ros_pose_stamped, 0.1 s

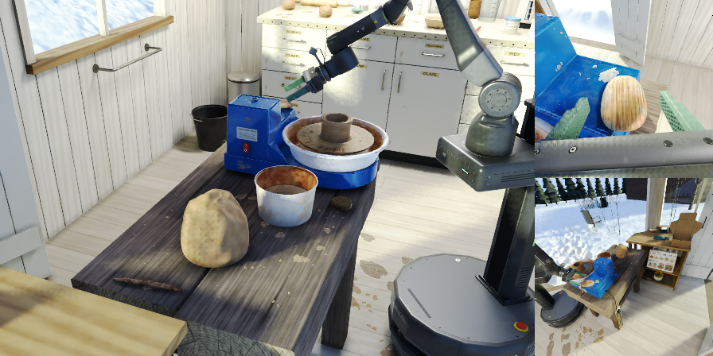R 631 -368 198, 84 -19 -52, -20 -98 3, 90. Base. Camera 1151 1326 801, -23 -85 -47, -97 25 1
pose: {position: {x: 0.6310, y: -0.3678, z: 0.1982}, orientation: {x: 0.868, y: -0.079, z: 0.487, w: 0.062}}
gripper: {position: 0.0897}
base: {forward: 0.0000, left: 0.0000, turn_left: 0.000}

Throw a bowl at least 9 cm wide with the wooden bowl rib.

pose: {position: {x: 0.6185, y: -0.3760, z: 0.2036}, orientation: {x: 0.851, y: 0.027, z: 0.519, w: 0.076}}
gripper: {position: 0.0717}
